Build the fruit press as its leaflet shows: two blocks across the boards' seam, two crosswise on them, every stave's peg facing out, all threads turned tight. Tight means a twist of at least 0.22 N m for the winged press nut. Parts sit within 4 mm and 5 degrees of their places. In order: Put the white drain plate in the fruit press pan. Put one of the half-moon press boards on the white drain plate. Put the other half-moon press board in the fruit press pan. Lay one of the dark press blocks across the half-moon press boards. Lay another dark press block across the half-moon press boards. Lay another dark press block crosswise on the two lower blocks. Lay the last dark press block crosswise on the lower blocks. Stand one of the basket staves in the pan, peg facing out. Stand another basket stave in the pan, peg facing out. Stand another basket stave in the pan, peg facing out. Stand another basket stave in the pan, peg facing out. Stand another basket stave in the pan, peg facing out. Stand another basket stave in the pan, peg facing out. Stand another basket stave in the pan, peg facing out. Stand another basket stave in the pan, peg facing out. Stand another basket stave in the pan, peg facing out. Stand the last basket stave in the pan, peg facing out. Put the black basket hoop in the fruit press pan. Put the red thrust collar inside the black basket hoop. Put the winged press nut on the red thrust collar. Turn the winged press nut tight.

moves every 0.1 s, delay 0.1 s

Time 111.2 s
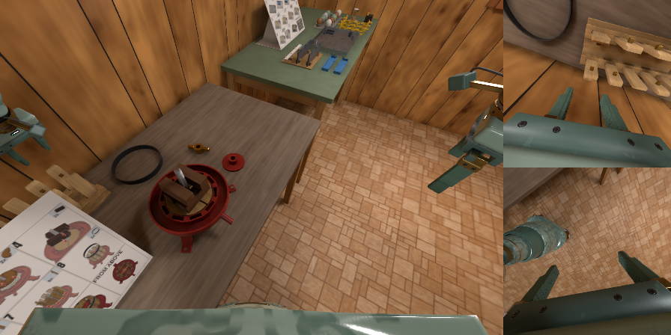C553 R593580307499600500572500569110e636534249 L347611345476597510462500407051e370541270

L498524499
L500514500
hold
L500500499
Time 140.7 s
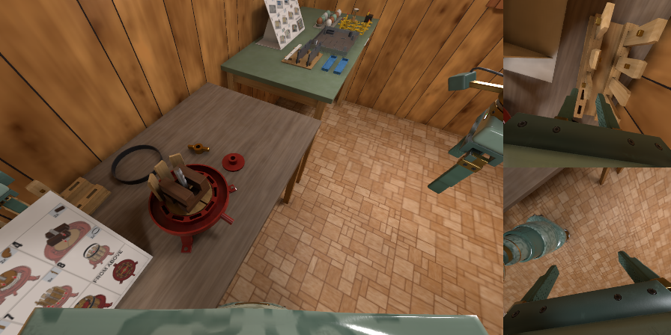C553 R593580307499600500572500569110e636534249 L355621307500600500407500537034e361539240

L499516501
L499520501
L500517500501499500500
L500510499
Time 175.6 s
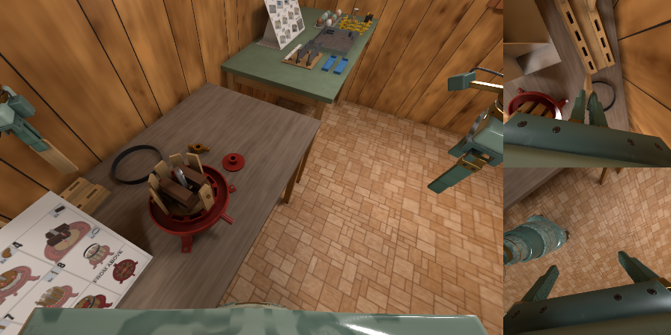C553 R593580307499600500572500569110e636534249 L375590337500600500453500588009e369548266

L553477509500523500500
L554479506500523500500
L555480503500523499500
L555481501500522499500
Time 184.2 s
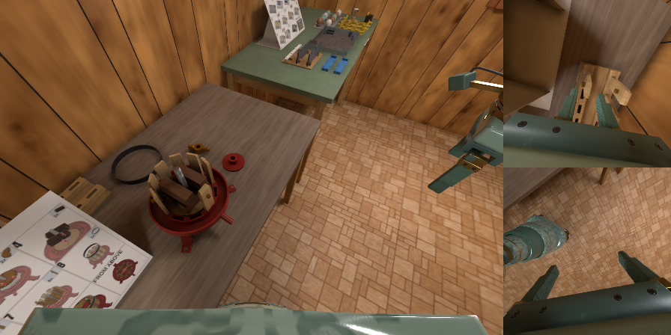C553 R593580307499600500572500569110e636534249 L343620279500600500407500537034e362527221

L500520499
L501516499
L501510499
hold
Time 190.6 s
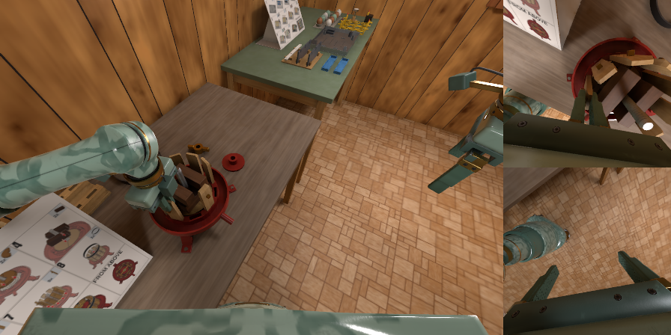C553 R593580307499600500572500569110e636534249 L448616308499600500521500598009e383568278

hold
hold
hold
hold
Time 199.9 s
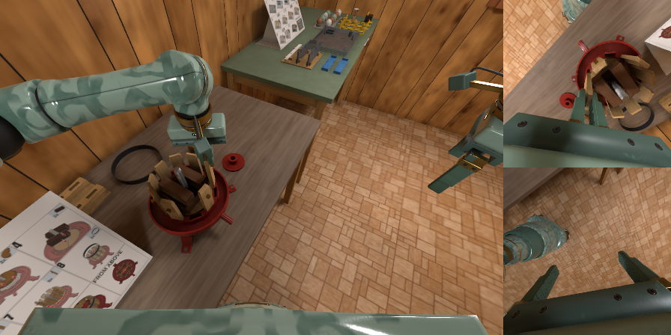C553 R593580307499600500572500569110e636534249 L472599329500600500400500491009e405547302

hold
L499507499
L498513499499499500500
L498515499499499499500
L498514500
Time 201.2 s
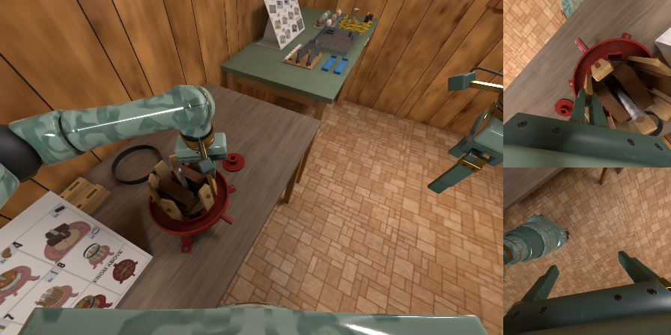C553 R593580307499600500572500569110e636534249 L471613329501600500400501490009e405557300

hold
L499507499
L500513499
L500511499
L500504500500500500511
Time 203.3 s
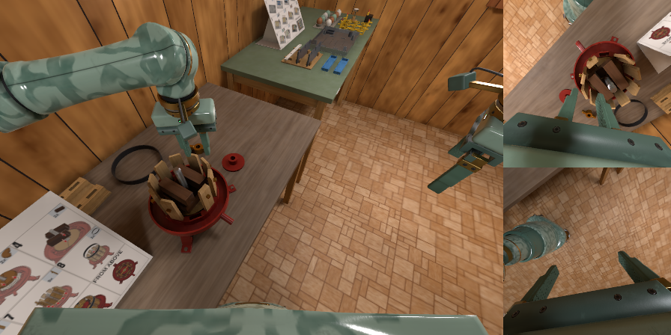C553 R593580307499600500572500569110e635534249 L467589329501600500400501491034e401542301

L444502492500505501500
L443507493500505500500
L443509493499505500500
L443509493499505501500
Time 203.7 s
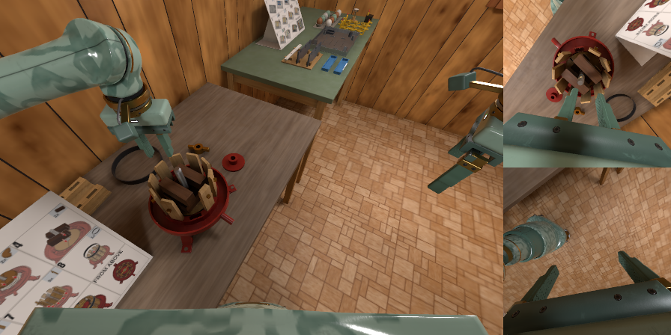C553 R593580307499600500572500569110e636534249 L444589326502600500400502498034e385542290

L443508493500505501500
L443508492500505501500
L443508492500505501500
L444509492500504501500
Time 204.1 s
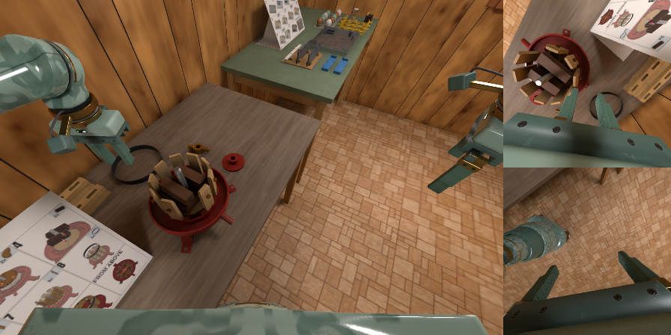C553 R593580307499600500572500569110e636534249 L421593323501600500400501506034e372544273

L444509493500504501500
L444508493500505501500
L444508492500505501500
L445508491500505500500
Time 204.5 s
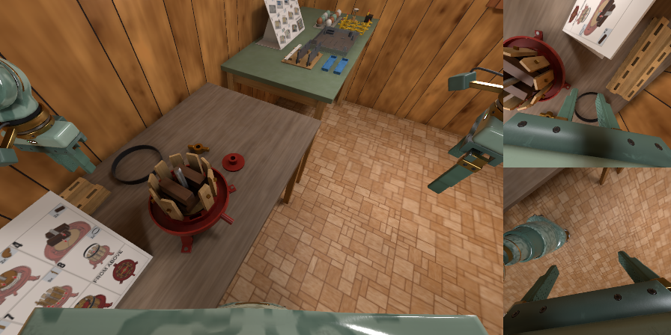C553 R593580307499600500572500569110e636534249 L398596321501600500401501512034e365543258

L445509489500505500500
L445510486500505501500
L446511483500505501500
L448512481500505501500
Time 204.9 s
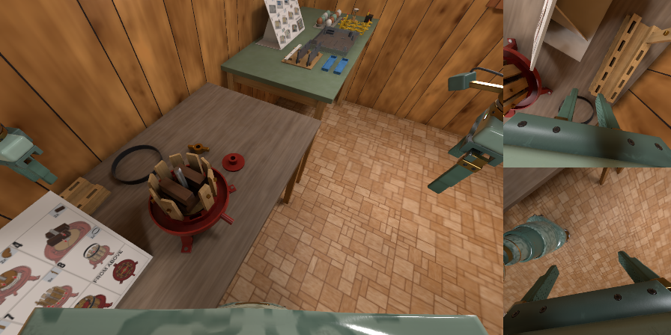C553 R593580307499600500572500569110e636534249 L375600316501600500402501519034e362540247

L449512478500505501500
L451513475500505501500
L452514472500505500500
L454514470500505500500
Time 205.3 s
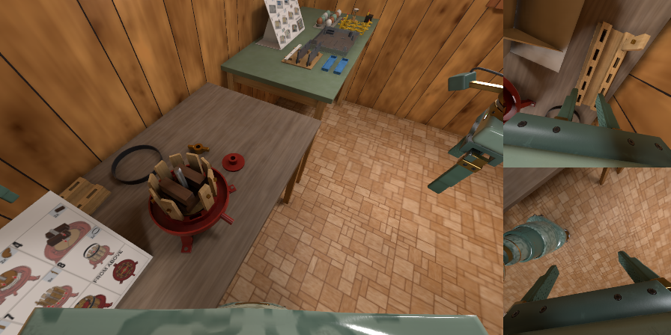C553 R593580307499600500572500569110e636534249 L354606307500600500403500526034e361536238

L455515469500505501500
L456515468500505501500
L456515468500505501500
L459515469501505500500
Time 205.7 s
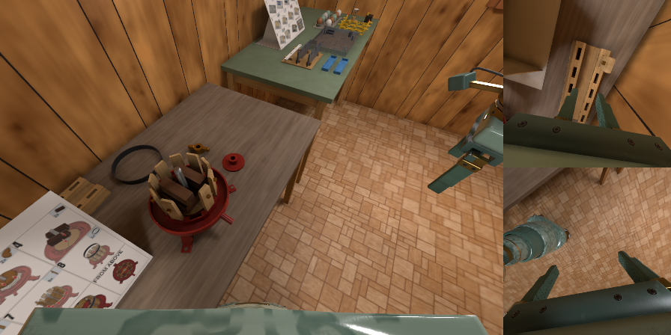C553 R593580307499600500572500569110e636534249 L336612294501600500406501533034e361533232

L469518477
L482519487500502501500
L493513495
hold
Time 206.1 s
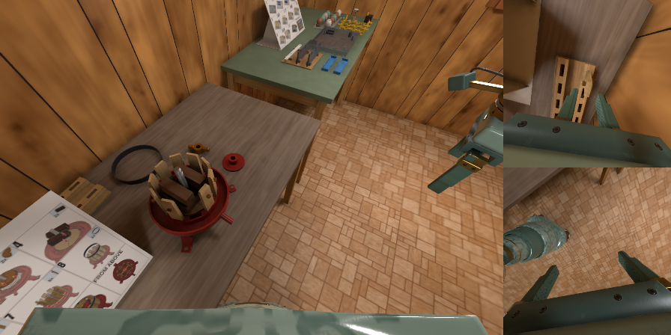C553 R593580307499600500572500569110e636534249 L324620286500600500407500537034e361534232

L500500499
hold
L500501500
L501509501
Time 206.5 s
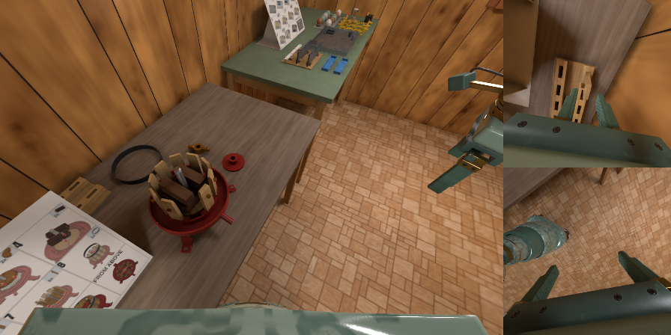C553 R593580307499600500572500569110e636534249 L324620286500600500407500537034e361534232

L501517501
L501520501
L500517500
L501510499
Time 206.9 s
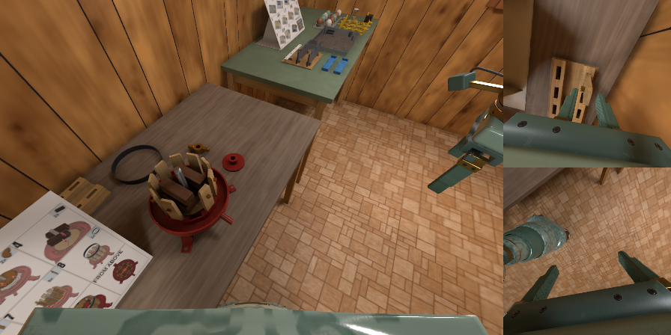C553 R593580307499600500572500569110e636534249 L324627286500600500407500537034e361537234

L500503499
hold
L500499500500500500466
hold
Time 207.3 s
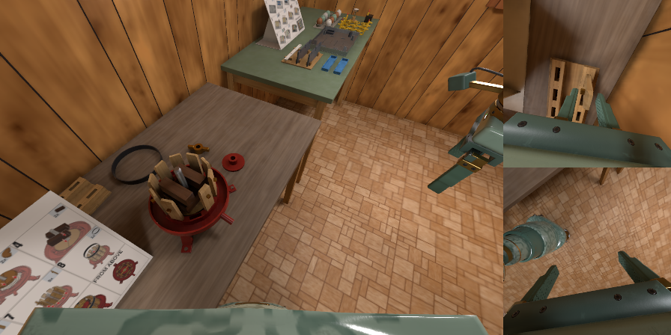C553 R593580307499600500572500569110e636534249 L324629286500600500407500537034e361537235

hold
L500500500
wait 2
L500486500
L502471501
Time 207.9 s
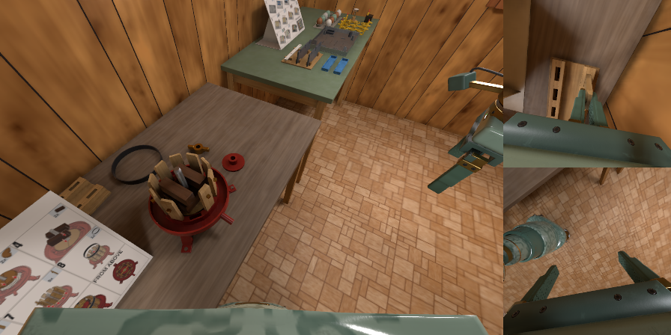C553 R593580307499600500572500569110e636534249 L324629286500600500407500537009e361538235

L509463507500504500500
L520465515500509499500e500495490
L531470525500514499500
L538475532500517500500
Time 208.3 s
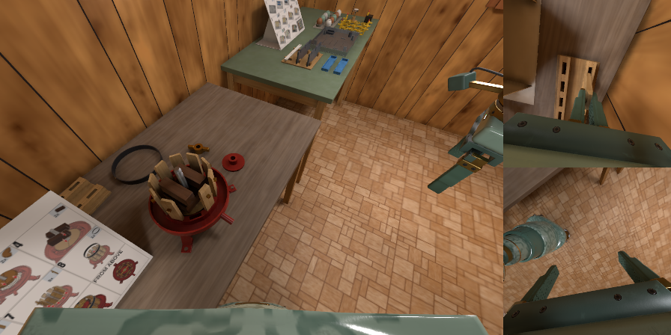C553 R593580307499600500572500569110e636534250 L328616289500600500409500542009e361534231

L543478534500519500500
L544478535500519499500
L543477534500520499500
L543477534500520499500
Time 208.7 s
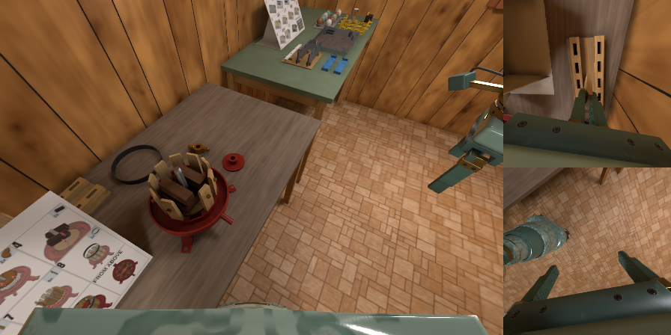C553 R593580307499600500572500569110e636534249 L345606303500600501423500564009e361535234

L545478532500520500500
L547478530500519500500
L548478526500520500500
L549479522500520499500
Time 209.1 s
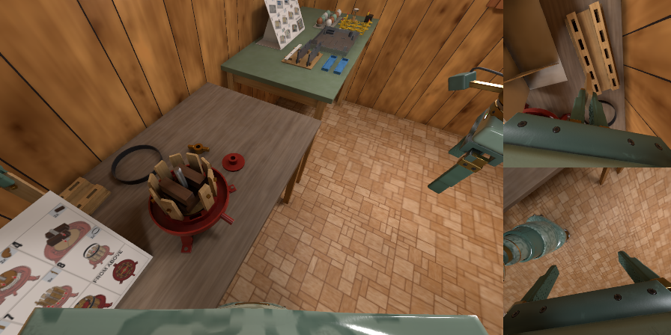C553 R593580307499600500572500569110e636534249 L363596316500600500445500583009e361538243

L551480518499520499500
L552481514499520500500
L554481510500520500500
L555482506500520499500e509499526
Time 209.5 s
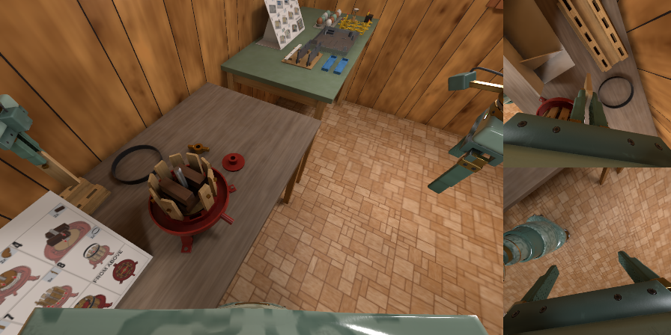C553 R593580307499600500572500569110e636534249 L384588323500600500471500596009e364541255

L556483502500520499500e509497525
L556484499500520500500
L557486495500520500500
L557485492499520499500
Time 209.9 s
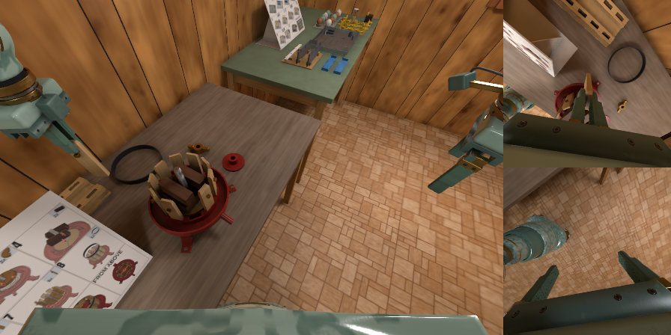C553 R593580307499600500572500569110e636534249 L407581325500600500500500600009e368540266

L557486489499519499500
L557486489500519499500
L557487489500519500500
L558487489499519500500
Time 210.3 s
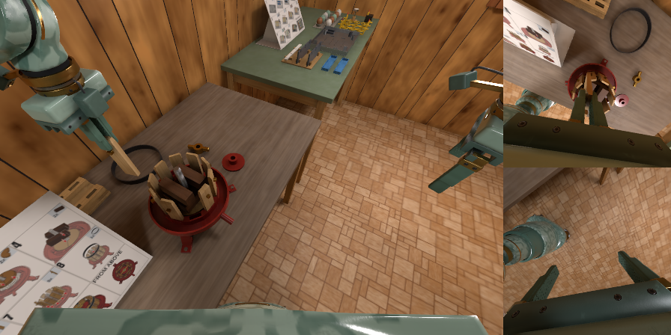C553 R593580307499600500572500569110e636534249 L430575321500600500528500596009e375538278

L558487490499519499500
L557486490500520499500
L557486489500520499500e542492533
L557486489500519499500
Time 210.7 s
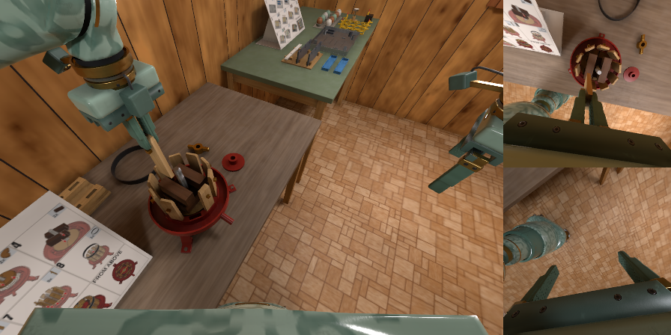C553 R593580307499600500572500569110e636534249 L454570316500600500553501585009e389533293

L557487489500519499500
L557487489500519499500
L557486489500519499500e555492521
L557488489500519499500e557494517
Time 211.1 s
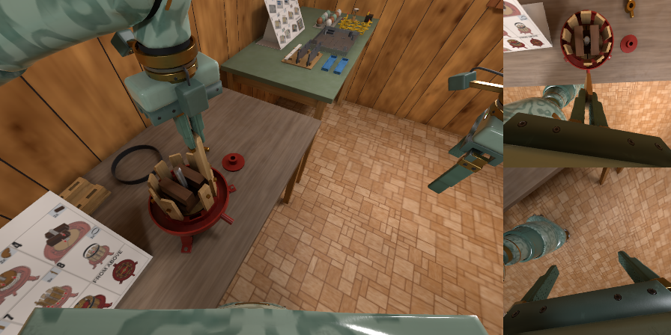C553 R593580307499600500572500569110e636534249 L477564312499600499575501567009e409529304

L556494489500519499500e553490511
L552501491500517499500e549495507
L536513493500512499500e534510505
L518522497501506499500e517522504
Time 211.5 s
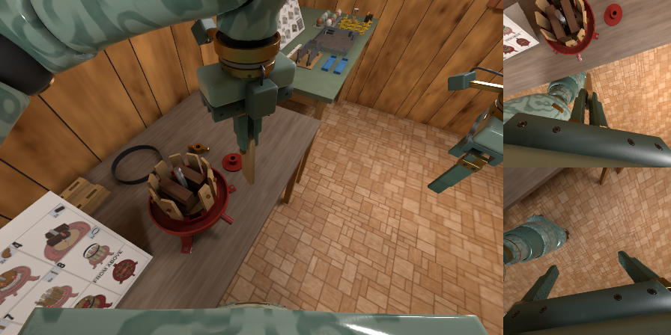C553 R593580308499600500572500569110e635534249 L500562308499600499590501545009e431526310

L505517500
L500507500
hold
hold
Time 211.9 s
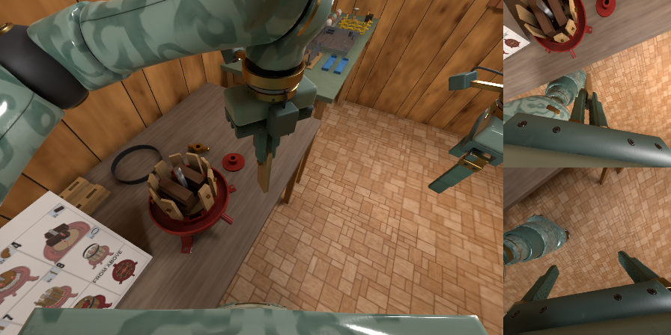C553 R593580307499600500572500569110e636534249 L505568307500600500592500540009e436531310

hold
B501498503
B501496509
B502493517
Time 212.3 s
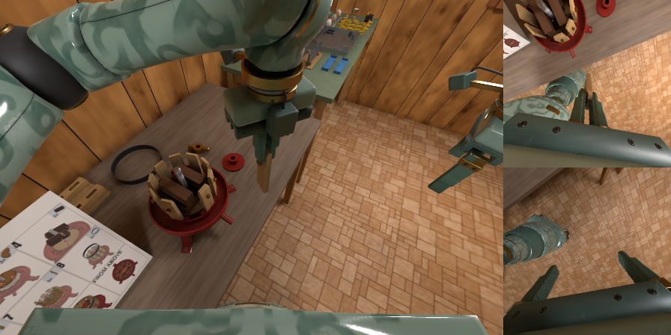C553 R593580307499600500572500569110e636534249 L505568307500600500592500540009e436531311

B503489524
B504486530
B505483537
B506480544
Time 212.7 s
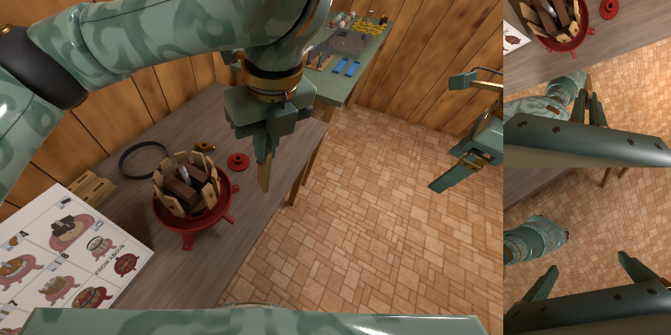C553 R593580307499600500572500569110e636534249 L505568307500600500592500540009e436531311

B508478550
B509475556
B509473561
B510470566
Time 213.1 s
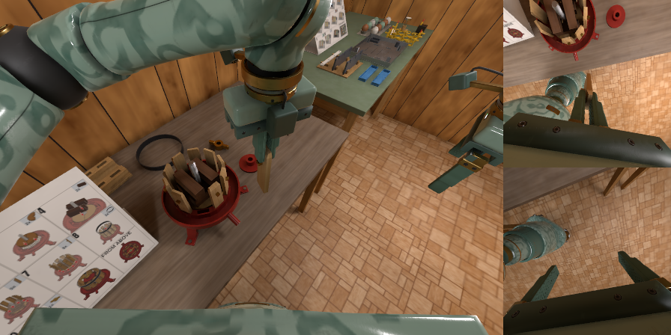C553 R593580307499600500572500569110e636534249 L505568307500600500592500540009e436531311

B511468571
B511467575
B512465579
B513464582
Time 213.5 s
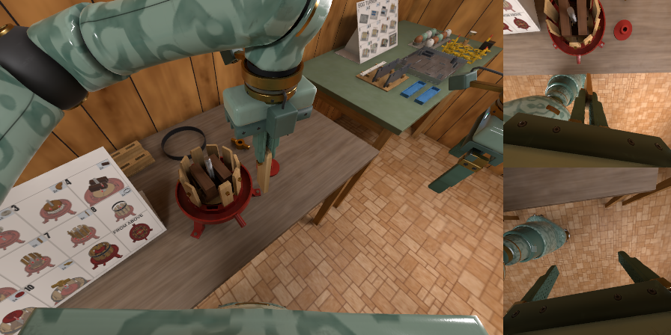C553 R593580307499600500572500569110e635534249 L505568307500600500592500540009e435531311

B513463584
B514462586
B514461588
B514460589
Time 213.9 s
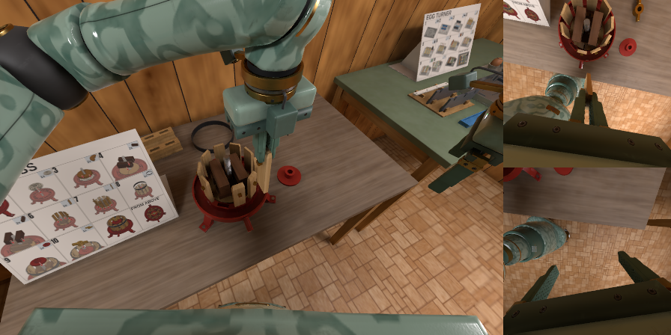C553 R593580307499600500572500569110e636534250 L505568307500600500592500540009e435531311

B514460589
B514461588
B514462587
B514462586
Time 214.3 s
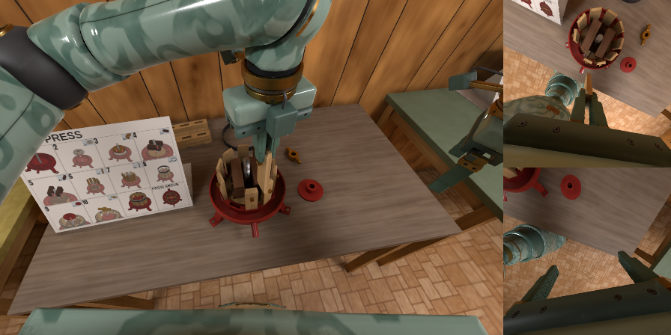C553 R593580307499600500572500569110e635534250 L505568307500600500592500540009e435531311

B514463584
B513464582
B512465578
B511467574
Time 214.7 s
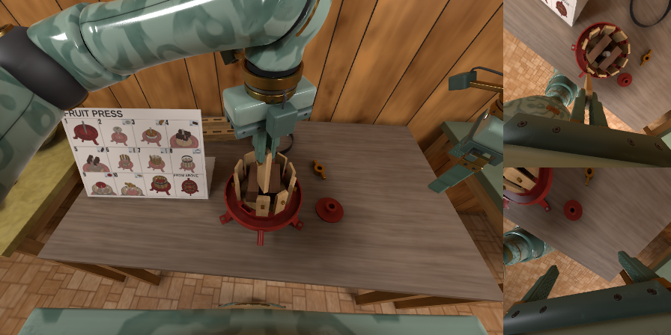C553 R593580307499600500572500569110e635534249 L505568307500600500592500540009e435531311

B511469570
B510471566
B509473561
B508475555
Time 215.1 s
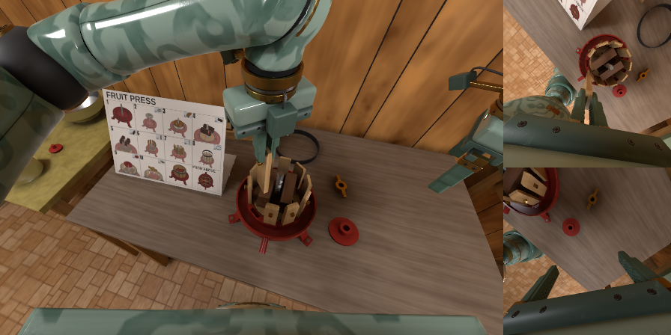C553 R593580307499600500572500569110e635534249 L505568307500600500592500540009e435531311

B507478549
B506481543
B505483536
B504486530
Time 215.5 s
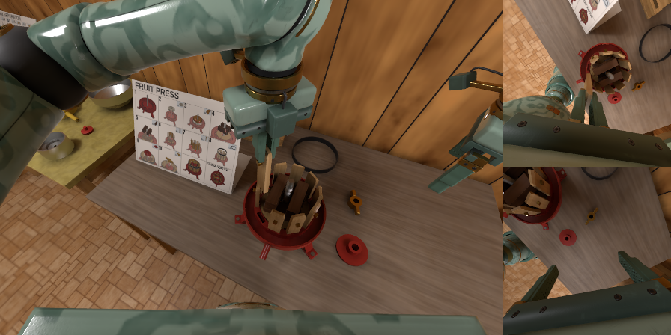C553 R593580307499600500572500569110e635534249 L505568307500600500592500540009e435531311

B503490523
B502493516
B501496508
hold
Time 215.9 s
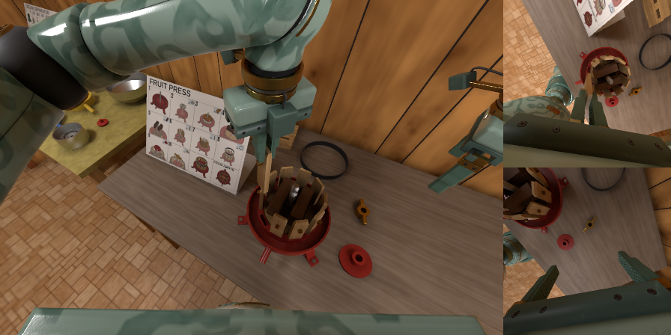C553 R593580307499600500572500569110e635534249 L505568307500600500592500540009e435531311

hold
hold
hold
L501512500
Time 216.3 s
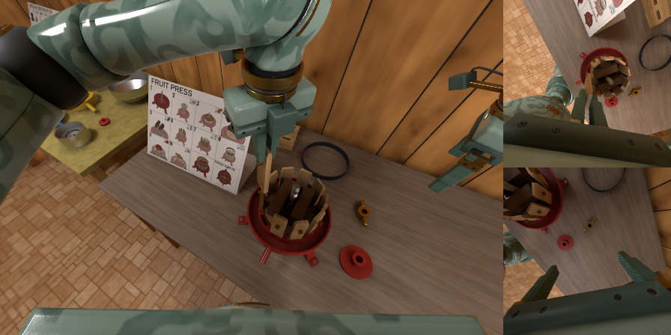C553 R593580307499600500572500569110e636534249 L505568307500600500592500540009e435531311

L502525499
L502538499
L502544500500501500500e502541498
L503547500e502545496
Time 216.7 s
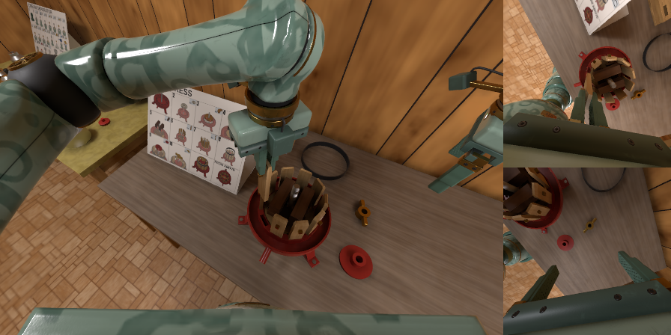C553 R593580307499600500572500569110e636534249 L506579307500600500592500540009e436539311

L503545499e502542494
L502537499e501534493
L500526499
L500513500
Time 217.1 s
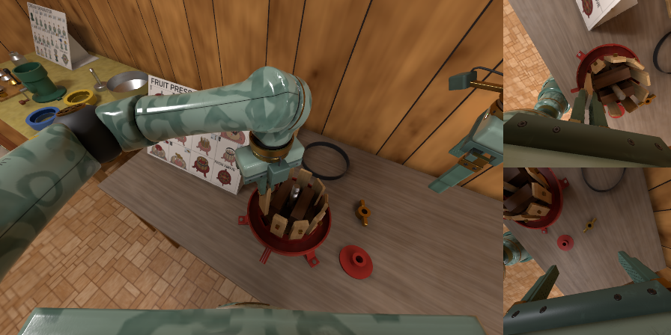C553 R593580307499600500572500569110e636534249 L507596307500600499592500539009e437556309

hold
L500500500
hold
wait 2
L499499499
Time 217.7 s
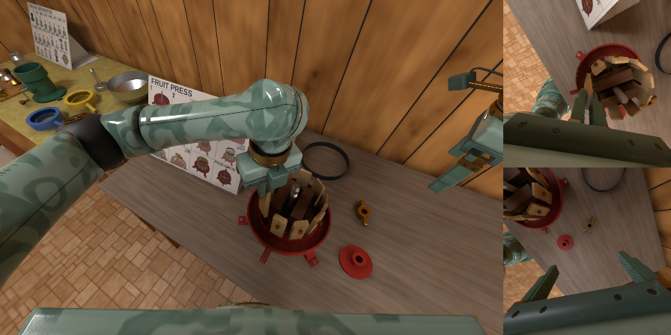C553 R593580307499600500572500569110e636534249 L507599307500600500592500539009e436559308

hold
hold
hold
L502507498501500500500
L503514497501500501500
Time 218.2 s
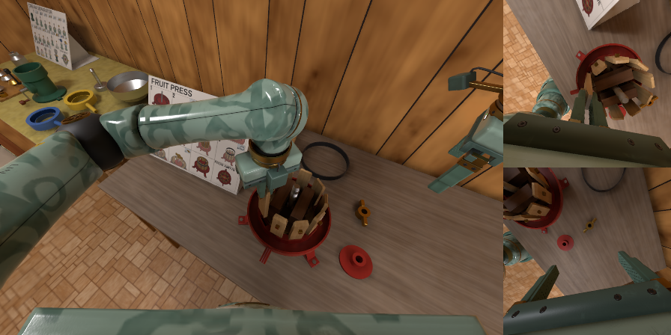C553 R593580307499600500572500569110e636534249 L507599307500600500592500539009e436559308

L504516496
L504514497501500501500
L502516498
L500518499
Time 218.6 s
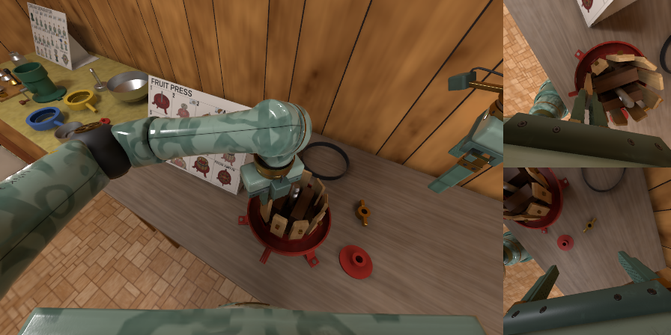C553 R593580307499600500572500569110e636534249 L508606305498600501592501539009e438563307

L499518499
L500516500e500517493
L500510500
hold
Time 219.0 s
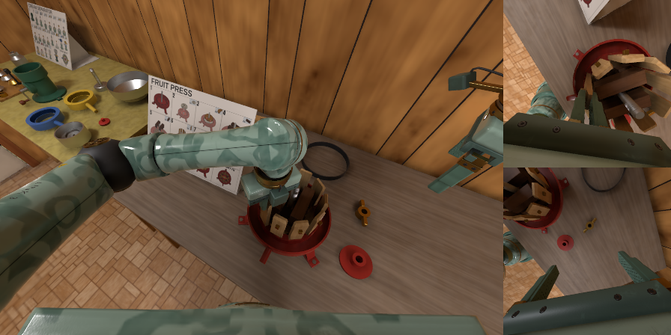C553 R593580307499600500572500569110e636534249 L508613305499600501592501539009e438569304

hold
hold
L500507499
L500513499
L500511499
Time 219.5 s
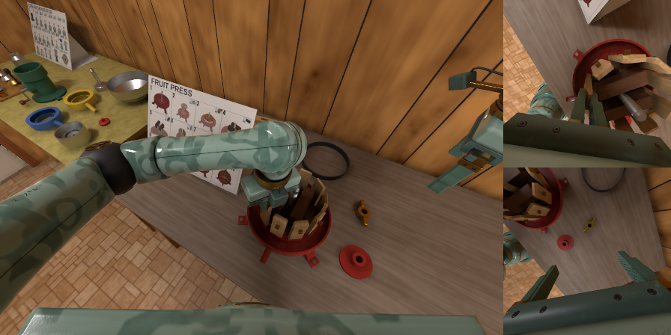C553 R593580307499600500572500569110e636534249 L508614305499600501592501539009e438571303

L500504499500500500511
hold
hold
hold
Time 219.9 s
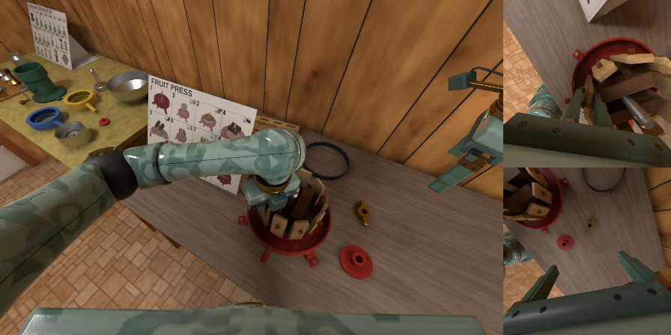C553 R593580307499600500572500569110e636534249 L508617305499600501592501539020e438573302

L499499500
hold
hold
hold
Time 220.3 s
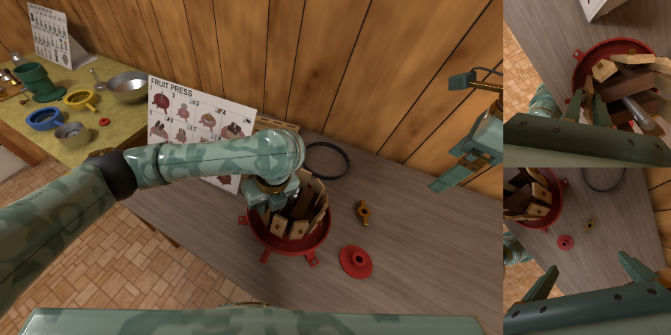C553 R593580307499600500572500569110e636534249 L508617305499600501592501539020e438573302

R496512508500495500460 L499484500
R493525518500489500460 L496470500500499500500
R490537527500485500460 L479468501500493500500
R488542531500483499460 L460474502499486500500e460478505
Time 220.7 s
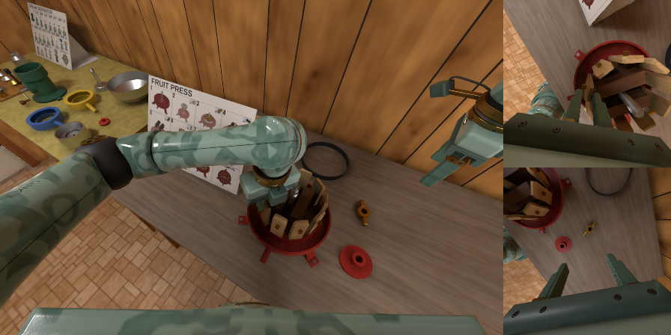C553 R591587312499600500565501576061e635535253 L507609305499600502591501540020e437568305

R486544532501482499469 L446480502499482499500
R486544532501481500500 L442483502499481499520
R487545532501481500500 L442484502499481500500
R488546533501481500500 L443484501499481501500e445481484
